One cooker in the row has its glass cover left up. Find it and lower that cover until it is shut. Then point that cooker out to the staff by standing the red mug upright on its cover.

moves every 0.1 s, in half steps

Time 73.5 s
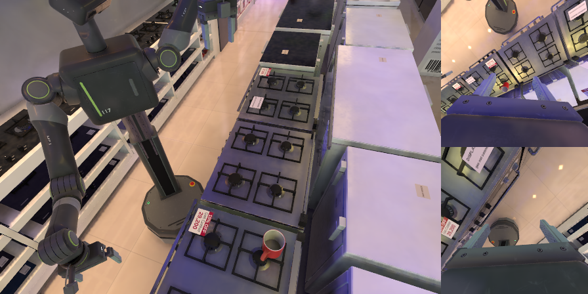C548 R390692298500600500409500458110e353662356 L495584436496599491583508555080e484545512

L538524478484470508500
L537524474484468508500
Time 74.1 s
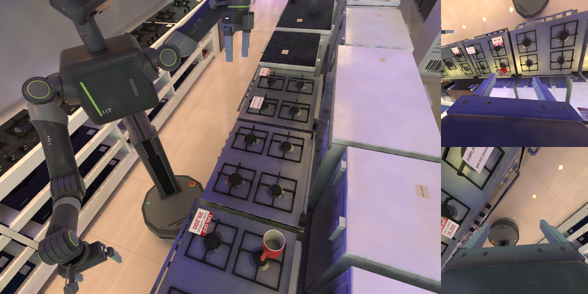C548 R390691298500600500409500458110e353662356 L509593426494595470556529578080e504566511

L540520469485470506500
L537520466485470506500e543562474
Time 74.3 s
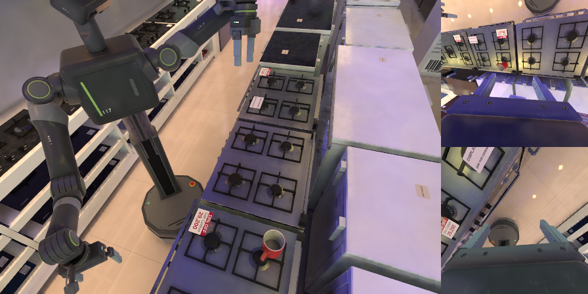C548 R390692298500600500409500458110e353662356 L514595422495593464545534582080e510574508

L536520464486468508500e529550478
L538518463486466508500e519536485
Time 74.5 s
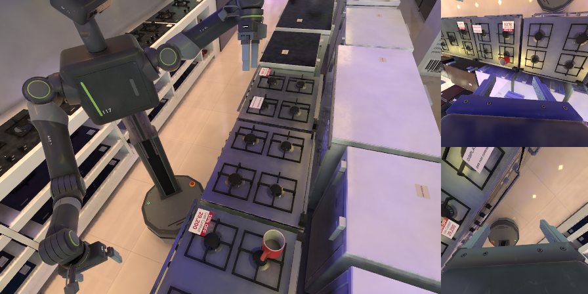C548 R390692298500600500409500458110e353662356 L518597417497591458533541585080e514579506

L537518466486468508500e528552474
L538518463486468508500e540580455
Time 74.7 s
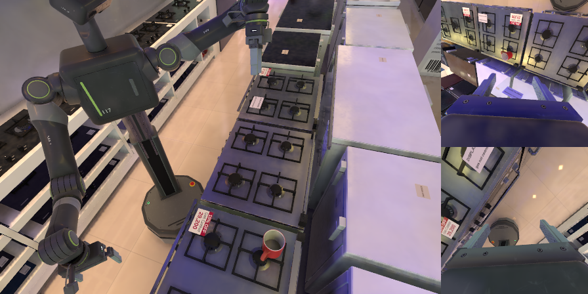C548 R389692298500600500409500458110e353662356 L523599412499588453521546586080e516584504

L541518458486466508500e539586442
L540516456486468508500
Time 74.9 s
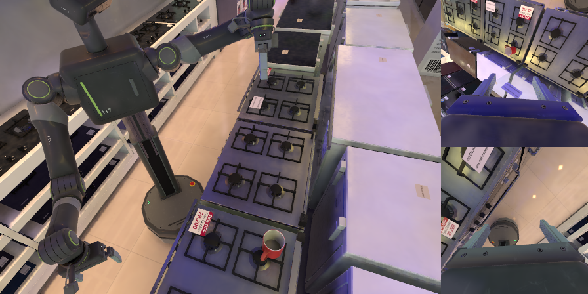C548 R390692298500600500409500458110e353662356 L528601407503585448508552585080e520593498

L538514457487468507500
L537512457487468507500
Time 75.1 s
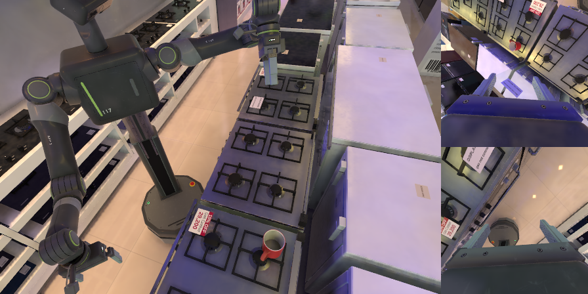C548 R390692298500600500409500458110e353662356 L533603402507583445496556583080e523599492

L536512456486468508500
L538512455486466508500
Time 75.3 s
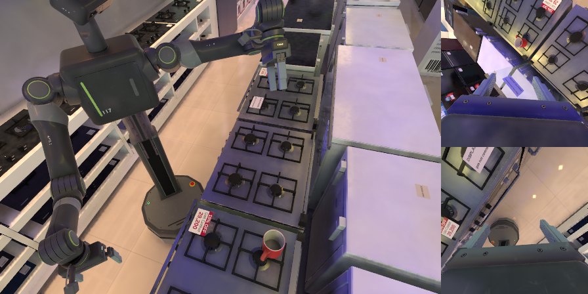C548 R390692298500600500409500458110e353662356 L538604396511580441483560578080e524605487

R497498503 L538512457487466507500
L538514457487468507500
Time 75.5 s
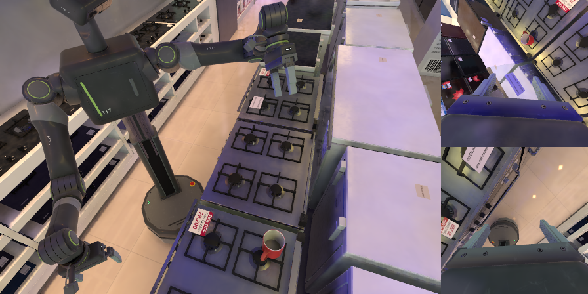C548 R390691298500600500409500458110e353662356 L543606391516578439471563573080e525610481

L538514457487468507500
L537514457487466507500
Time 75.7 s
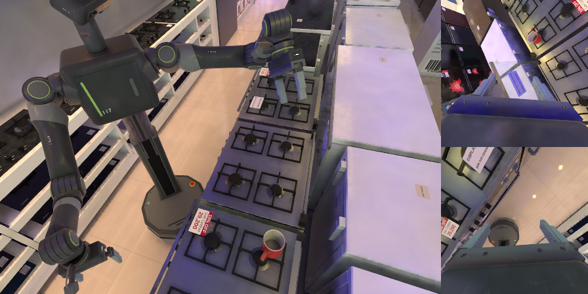C548 R390692298500600500409500458110e353662356 L547608386521576438460565565080e525615475

L535512458487466507500
L537514459487466507500
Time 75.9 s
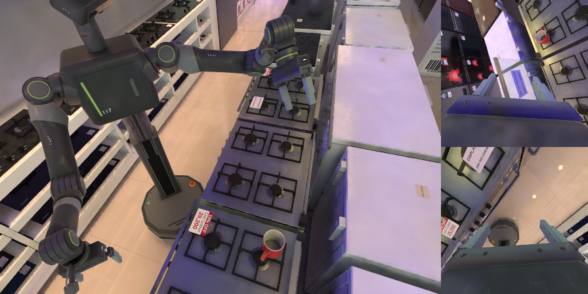C548 R390691298500600500409500458110e353662356 L552610381527573438450566556080e525619469

L537516459487466507500
L535520458487468507500
